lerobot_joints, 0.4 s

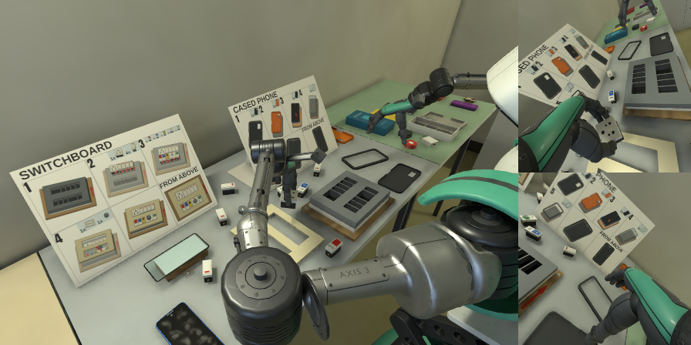R joints 130 77 -114 126 73 -60 42, 497 -241 147, 0 0 -100, 98 21 0, 96, tips 15 -12 123, 21 106 124, 4 106 125, -13 107 122, -28 104 102. L joints 93 71 -81 115 97 -55 -3, 492 180 112, -9 -8 -99, -69 72 0, 39, tips 15 -19 124, 24 -73 125, 6 -73 125, -10 -43 56, -22 -41 51. Torso joints 179. Camera 17 612 633, 67 -47 -58, -59 -81 -2
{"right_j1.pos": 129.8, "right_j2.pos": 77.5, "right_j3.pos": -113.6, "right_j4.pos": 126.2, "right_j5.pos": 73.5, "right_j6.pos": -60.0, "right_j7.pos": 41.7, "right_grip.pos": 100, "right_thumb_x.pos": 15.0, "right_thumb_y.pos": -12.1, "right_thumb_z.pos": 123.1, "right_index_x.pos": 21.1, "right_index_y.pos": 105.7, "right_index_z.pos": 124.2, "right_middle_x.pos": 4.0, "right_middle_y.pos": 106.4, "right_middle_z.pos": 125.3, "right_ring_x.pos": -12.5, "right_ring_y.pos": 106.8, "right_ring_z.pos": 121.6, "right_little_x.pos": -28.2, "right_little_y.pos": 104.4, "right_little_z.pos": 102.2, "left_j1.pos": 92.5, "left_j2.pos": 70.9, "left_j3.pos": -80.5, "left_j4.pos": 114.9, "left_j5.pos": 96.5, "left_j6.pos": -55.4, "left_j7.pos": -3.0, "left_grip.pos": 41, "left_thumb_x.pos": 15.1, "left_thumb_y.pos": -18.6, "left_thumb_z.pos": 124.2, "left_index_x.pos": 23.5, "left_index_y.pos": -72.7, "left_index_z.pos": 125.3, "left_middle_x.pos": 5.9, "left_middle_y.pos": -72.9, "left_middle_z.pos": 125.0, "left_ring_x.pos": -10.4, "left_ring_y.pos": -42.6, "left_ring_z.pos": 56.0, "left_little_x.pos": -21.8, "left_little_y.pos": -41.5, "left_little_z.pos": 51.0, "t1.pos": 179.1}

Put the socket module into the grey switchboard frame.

{"right_j1.pos": 129.8, "right_j2.pos": 77.5, "right_j3.pos": -113.6, "right_j4.pos": 126.2, "right_j5.pos": 73.5, "right_j6.pos": -59.9, "right_j7.pos": 41.7, "right_grip.pos": 100, "right_thumb_x.pos": 14.9, "right_thumb_y.pos": -12.0, "right_thumb_z.pos": 123.1, "right_index_x.pos": 21.1, "right_index_y.pos": 105.6, "right_index_z.pos": 124.3, "right_middle_x.pos": 3.9, "right_middle_y.pos": 106.3, "right_middle_z.pos": 125.3, "right_ring_x.pos": -12.6, "right_ring_y.pos": 106.7, "right_ring_z.pos": 121.6, "right_little_x.pos": -28.2, "right_little_y.pos": 104.3, "right_little_z.pos": 102.2, "left_j1.pos": 93.8, "left_j2.pos": 49.9, "left_j3.pos": -82.0, "left_j4.pos": 106.6, "left_j5.pos": 104.9, "left_j6.pos": -60.5, "left_j7.pos": -20.3, "left_grip.pos": 25, "left_thumb_x.pos": 16.4, "left_thumb_y.pos": -41.2, "left_thumb_z.pos": 119.2, "left_index_x.pos": 22.5, "left_index_y.pos": -61.1, "left_index_z.pos": 122.5, "left_middle_x.pos": 5.6, "left_middle_y.pos": -62.4, "left_middle_z.pos": 122.0, "left_ring_x.pos": -10.6, "left_ring_y.pos": -42.8, "left_ring_z.pos": 55.6, "left_little_x.pos": -21.4, "left_little_y.pos": -41.5, "left_little_z.pos": 51.0, "t1.pos": 178.9}
